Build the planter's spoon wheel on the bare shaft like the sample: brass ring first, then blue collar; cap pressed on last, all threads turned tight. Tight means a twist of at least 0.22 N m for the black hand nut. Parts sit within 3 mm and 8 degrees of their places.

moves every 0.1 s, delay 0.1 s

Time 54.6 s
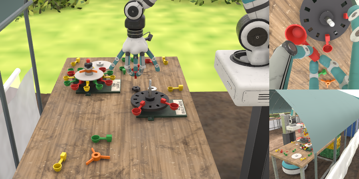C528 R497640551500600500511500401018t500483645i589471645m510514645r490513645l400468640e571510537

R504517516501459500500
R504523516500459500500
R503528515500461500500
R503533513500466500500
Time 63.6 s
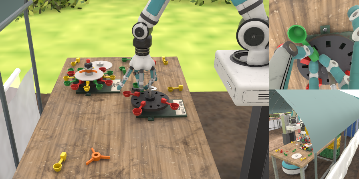C528 R504664567500600500551500414018t500484646i589471645m510514647r489514647l403468642e559517547

R502500500
R502502500500499500500
R502504499
R502507500500499500500
R502508500
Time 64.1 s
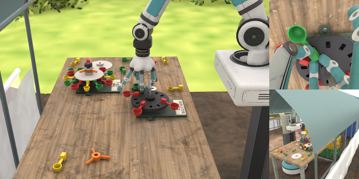C528 R505666566500600500552500415018t500484646i589471645m510514647r489514647l403468642e558518547

R501507500
R500504500
R501502500
hold
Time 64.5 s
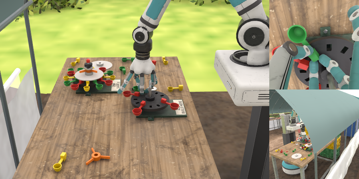C528 R505668566500600500552500415018t500484646i589471645m510514647r489514647l403468642e556519548

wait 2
Rt500504498m498497498r503497498l499500499
R501500501t500501500m500499500r500499500l499500500
Rt500499500m500501500r500501500
Rm500501500r499501500l498499499
Rt500499499
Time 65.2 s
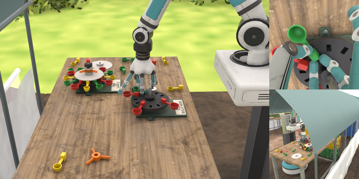C528 R505668567500600500552500415021t500482646i589471645m511515647r488515647l403469642e556519548

R501499500t500499500i502500499m501501500r499501500l499500499
R501494500t500494500i503499499m504505500r497504500l499500499
R501488501t500489501i513496493m505507500r496507500l491497493
R499485507500501500500t500490501i516495491m506508500r495508500l491497494
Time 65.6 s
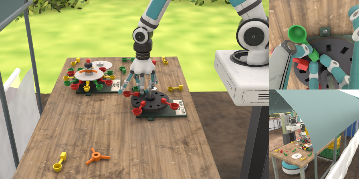C528 R505667567500600500552500415027t500479646i591470644m513518647r487517647l405469643e557518547

R496485516500503500500i515495490l485495489
R492487530500506500500i512496491l490497492
R488489542500508500500l494498495
R486491550500508500500i505498496l496499497
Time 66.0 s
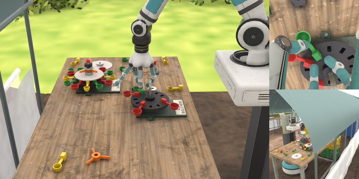C528 R502661575500600500547500412043t500471647i609465633m517524647r482524647l394466635e559518551

R486493553500508500500
R486495554500508500500l496499497
R485497553500507500500i502500498l495498495
R485500553501506500500
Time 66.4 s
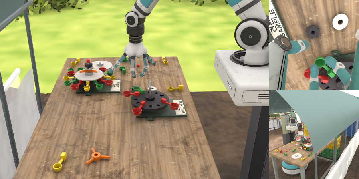C528 R496659598500600499537499407044t500470647i611464631m518524647r482524647l390465632e556524562

R485503553501506500500
R485505553501506500500i503499497l496499496
R485508553501505501500
R485513553501504501500
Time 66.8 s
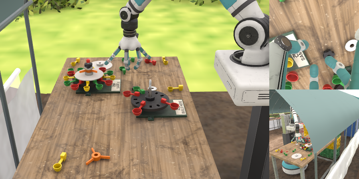C528 R489660621501600500528500404044t500470647i611464631m518524647r482524647l390464632e550535573

R486518551500504500500
R488522544500504500500
R491524535
R495520521501501501500
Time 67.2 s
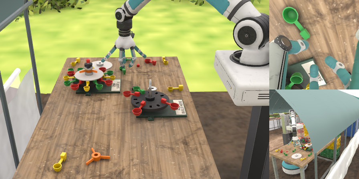C528 R483669641501600499523499403044t500470647i612464630m518524647r482524647l389464631e545552585

R498514508
R499506501
hold
hold
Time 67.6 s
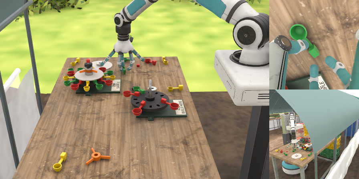C528 R482675646500600500522500403044t500470647i612464630m518524647r482524647l389464631e544557587

R501499499
hold
hold
R501498498
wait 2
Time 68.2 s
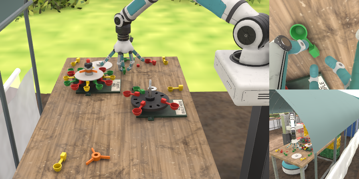C528 R482674645500600500522500403044t500470647i612464630m518524647r482524647l389464631e544556586

hold
R501504499t500504500i501499499m497496500r503496500l498499498
R501508499t500508500m495494500r505494500
R501508499t500510500m494491500r506491500
R500505499t500511499i501500499m493491499r507491499
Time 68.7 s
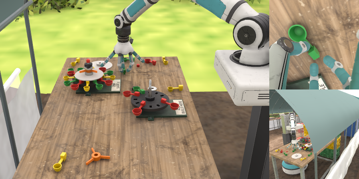C528 R482677645500600500522500403031t500477647i612463630m514519647r486519647l389464631e544558587

Rt500506499m496495499r504495499
Rt500505500m498497499r504495499
R502496497500502500500t500502499m498497498r502497498l499500499
R503491494500505500500t500505496i498500501m496494496r504495496l502501502
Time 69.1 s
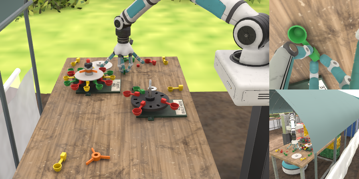C528 R482677645500600500521500402020t500483647i611464631m512515647r489515647l389464631e544558587

R506485484500513500500t500508494i495502504m494493495r505493495l505502505
R511481472500523500500i493502506r505494496l507502506
R515477461500533500500i495502504l507502506
R518474454500539500500t500508496i497501502l506502505
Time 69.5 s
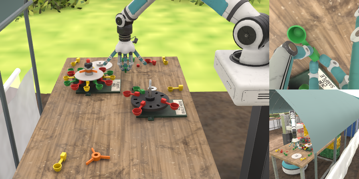C528 R486671634500600500490500400018t500484645i603467638m511514646r489514646l395466636e547546581

R519472450500542500500
R519471449500542500500i497501502l503501502
R519470449499542499500i496501503
R520469449499542499500
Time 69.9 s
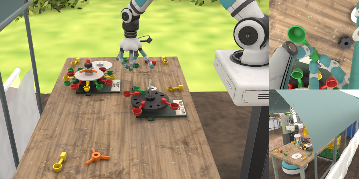C528 R494659613500600500434500424018t500484645i599468640m511514646r489514646l401468641e554528567

R519470450499541500500
R519470450499540500500i501500499
R519471450499540500500
R519473450499540499500
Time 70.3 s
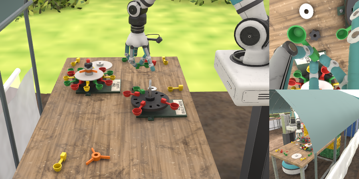C528 R501646592499600500403500475018t500484645i596469642m511514646r489514646l403469642e566515553

R519476450499539499500
R519478450499538500500
R519482450499537500500
R519487450499537500500
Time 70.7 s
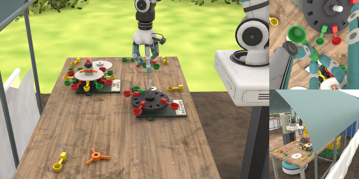C528 R509638570499600500405499530018t500484645i595469643m511514646r489514646l403469642e580507540

R519494450499536499500
R519502451499535499500
R517513453499532500500
R516523457499529500500
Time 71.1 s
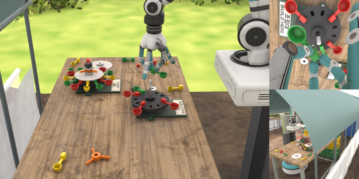C528 R517639549500600501431499573018t500484645i595469643m511514646r489514646l403469642e588505534

R512533468499521500500
R507539480499513500500
R503540491499506500500
R501537498m494495497r506495497
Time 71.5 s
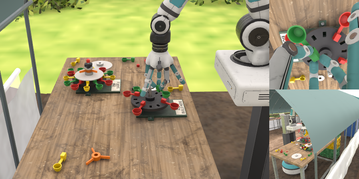C528 R520654539500600500449500586018t500484645i595469643m511514646r489514646l403469642e577508533

R501529501
R501520501
R501509501
R501502501
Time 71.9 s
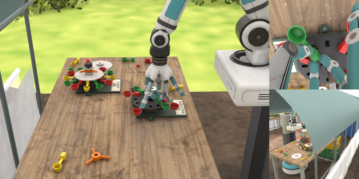C528 R520664539500600500449500586018t500484645i595469643m511515647r490514647l403469642e568511534

hold
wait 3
R501500502
hold
hold
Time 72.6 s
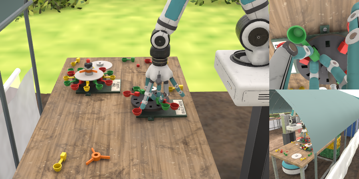C528 R520664540500600500449500586018t500484645i595469643m511515647r490514647l403469642e568511535

Rm494494496r505493496
hold
R500499501500501500500
R500501501
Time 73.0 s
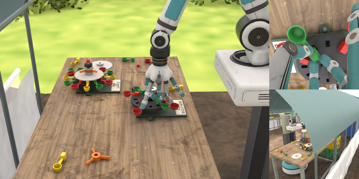C528 R520664540500600500450500586018t500484645i595469643m511514646r489514647l403469642e568511535

R501503501500502500500
R501506501
R501507501
R501507501
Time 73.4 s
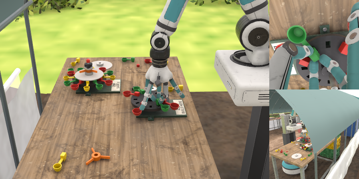C528 R520666540500600500451500587018t500484645i595469643m511514646r489514647l403468642e565512535

R501506501500499500500
R501504501
hold
R501499500
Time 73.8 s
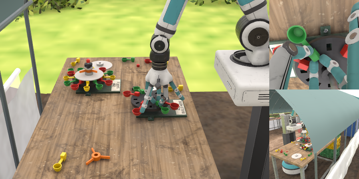C528 R520668540500600500450500587018t500484645i595469643m511514646r489514647l403468642e563513535

hold
Rr506494495l498499498
hold
R501500501t500504498i502499499m497497498r503497498l499500499
Rt500500501i501500500m500500501r500500501l498500499
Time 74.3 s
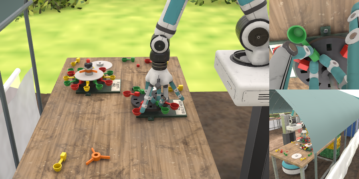C528 R520668540500600500450500587018t500484645i595469643m511514646r489514646l405469643e563513535

R501500501t500499500m500501500
Rm500501500r500501500l497499498
Rt500499499m501501499r499501499
Rt500499499i502499499r499502499l498499499
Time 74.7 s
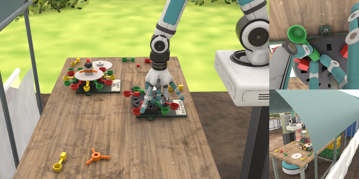C528 R520668540500600500450500587022t500482646i594470644m512516647r488515647l403469642e563513535

R501496500t500494500i505498496m503504500r496505500l496498497
R501490500t500491501i510497493m505507500r495507500l491497493
R501483501t500490501i514495490m505507500r495507500l491497493
R501477501i513496490
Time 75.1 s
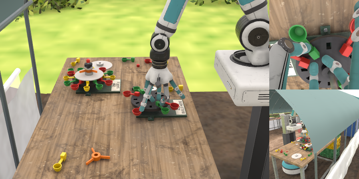C528 R520665540500600500450500587037t500474646i603467638m516521646r484521646l399467639e567511535

R498474498m502503500l489496490
R492473493500501500500l492497493
R482477485500502500500i504499496l493498494
R471482475500504500500i503499497l494498494
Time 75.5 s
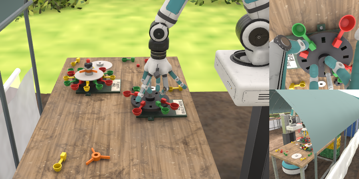C528 R516654537500600500452500588043t500471646i610465632m518524646r482524646l390464632e575508533

R462489468500505500500i503499497l497499497
R458495464500507500500i504498496
R457501463499508500500l497499497
R456505463499509500500i503499497
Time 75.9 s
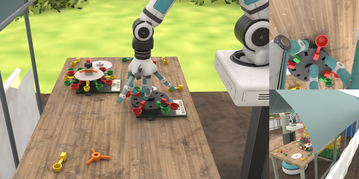C528 R499651522500600500460500592043t500471646i612464630m518524646r482524646l389464631e566512527

R457508464499510501500
R457511463499510501500
R457513463499511501500l498500498
R457515463500512501500
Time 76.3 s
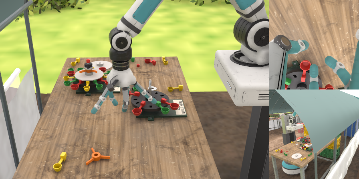C528 R480656506500600500475500597043t500471646i611464631m518524646r482524646l388464630e551522520

R457516464500512501500
R457516464499513501500
R457516464499513501500
R457516463499513501500l497499497
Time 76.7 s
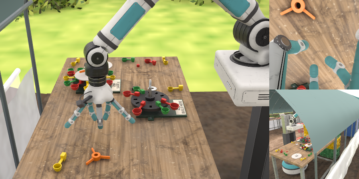C528 R461663490500600500494500600043t500471646i611464631m518524646r482524646l389464631e537536512

R457516463500514501500
R457515464500515501500
R460514467499513501500l498499498
R467513472499511501500
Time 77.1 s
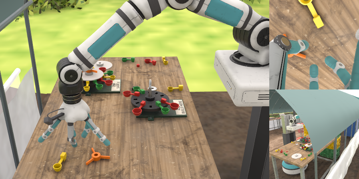C528 R442671475501600501514499599043t500471646i611464631m518524646r482524646l388464630e526557504

R477510481499508501500
R488507491l500500499
R496504498500501501500
hold
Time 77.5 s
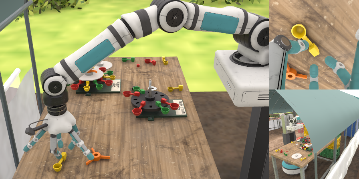C528 R436675469500600500522500598043t500471646i611464631m518524646r482524646l389464631e523569501

hold
Rl498499498
Rl498499498
hold
R501499501t500501500m499499500r501499500l496499496
R501503501t500504500m497496500r503496500
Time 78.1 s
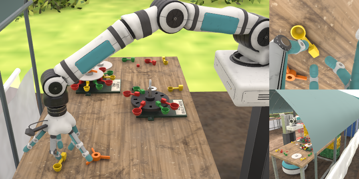C528 R435675469500600500521500598043t500471646i611464631m518524646r482524646l391465633e523569501

R501507501t500508500m495494500r505494500
R501508501t500510500m494492500r506492500
R501505501t500511500m493491500r507491500
Rt500502499i501500499m498498499r502498499
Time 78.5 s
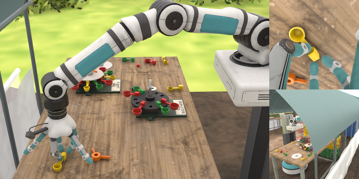C528 R435678469500600500521500598023t500481646i611464631m512516647r488516647l391465633e522571501

R502499501t500505497i499500501m497496497r503495497l499499499
R503497502t500507496i496501503m496494496r505494496l502500502
R505493505t500508496i494502505l505501504
R514489513499498500500i493502505r504495497l506502505
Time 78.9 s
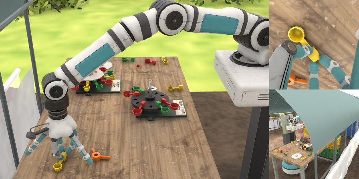C528 R436677470500600500521500598018t500483645i607465634m510514645r490514646l393465635e523569501

R524487522499496500500t500504498i494502505m498497498r502497498l506502505
R534485531500495500500i494502504
R540485536500494500500i494502504l503501502
R543484539500494500500
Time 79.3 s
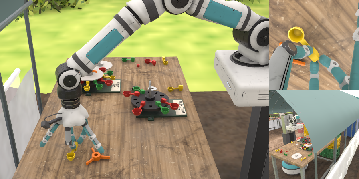C528 R449672481499600500514500599019t500483645i600468640m511514645r490515646l399467639e529550507

R544484540500494499500t500505498i494502503m497496498r503496498l501501501
R544484540501494499500t500506497i495502503m496495497r503495497l503501502
R543484540501495499500t500507496i495502503
R543485540500495499500i495502503m496494497l501500500
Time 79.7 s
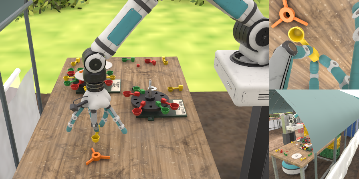C528 R467665498499600500506500600018t500483645i594470643m510514645r489514646l402468641e540532515

R544486539500496499500l501500500
R544487539500496499500l502501501
R543488540501497500500i499500500l504502502
R543490540501498500500
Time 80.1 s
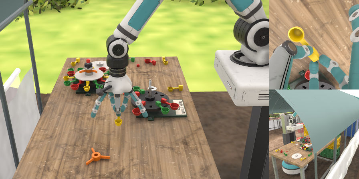C528 R486660514499600500500500600018t500483645i590471645m510514645r489514646l404469642e552520524

R543492539500498499500t500507497i499500500l504501502
R543496539t500506497m497495497r503496498l504501502
R542500538t500507497m496494497r504495498l504501502
R537506533t500506497m497495497r503496498
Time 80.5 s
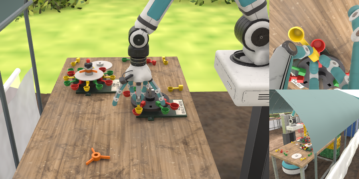C528 R504658530500600499498501600018t500483645i589471645m510514645r489514646l409470644e564513531

R529511527t500507496m496494496r504495497l502501501
R518512517501501500500
R508510508t500504498m498496498r502497499
R503506502
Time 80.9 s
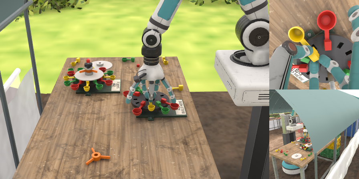C528 R512663538499600500499500600018t500483645i589471645m510514645r489514646l410471645e564513534

hold
Rr502497498
hold
hold
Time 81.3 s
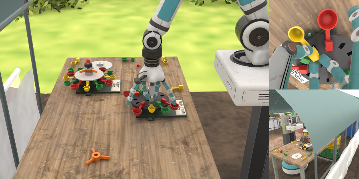C528 R512664538500600500499500600019t500483646i589471645m510514645r489514646l411471645e564513534

R500501501500501500500
R501503502500502500500
R501506502
R501508501
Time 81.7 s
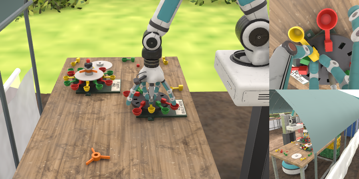C528 R512665538500600500501500600019t500483646i589471645m510514645r489514646l411471645e562514534

R501508501
R501506501500499500500
hold
R501500500
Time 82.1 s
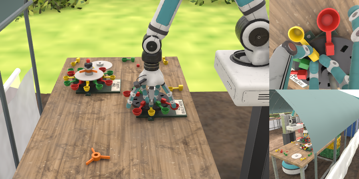C528 R512668538500600500500500600019t500483646i589471645m510514645r489514646l411471645e560515534

hold
hold
R501500501t500503498m498497498r501498499
Rt500501500m499499500r500499500
R501500501t500499500m500501500r500501500
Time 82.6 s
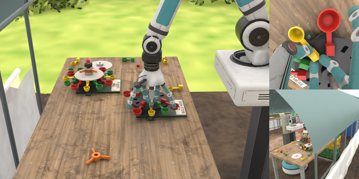C528 R512668538500600500500500600019t500482646i589471645m510514645r489514646l411471645e560515534

Rm501501500r500501500
Rt500499500r499501500
Rt500499500m501501500r499501500
R501494501t500497500m502502500r498503500
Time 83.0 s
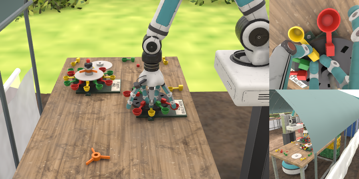C528 R512668538500600500500500600022t500481646i589471645m511515646r488515646l411471645e559515534

R501487501t500492500i508497496m504506500r496506500l492497496
R502480500t500490500i513496492m505508500r495508500l487496492
R502476500t500493501i513496492m505507501l486495491
R501472501t500496501i513496491l487496491
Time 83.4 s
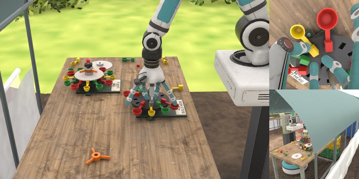C528 R513662538500600500500500600037t500473646i598468640m515521646r484521646l402468641e566512534

R500470501i510497493l489496492
R501469501i508497493l492497493
R501470502500501500500i506498495
R504474507500504500500l497499497
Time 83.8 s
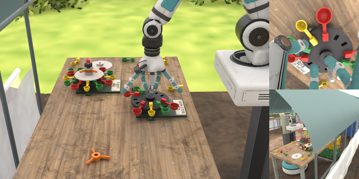C528 R513650538500600500500500600043t500470647i610464632m517524646r483524646l390464631e578507533

R508479515500509500500
R515486528499517500500
R520494540499524500500
R525505547500529499500
